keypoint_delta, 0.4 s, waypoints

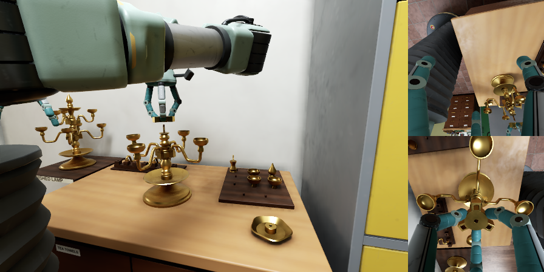R -124 42 586, 0 100 0, -75 0 -66, 34, tips 0 -25 146, 22 13 146, -20 12 146. L -483 46 550, 28 95 -13, -7 15 99, 142, tips 0 82 147, 71 -41 147, -71 -41 147. Base. Camera 1198, 0 18 98, 100 2 0

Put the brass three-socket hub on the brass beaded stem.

R498510500489499490512499510t500521490i475483484m525484485 L500500500 B500500500
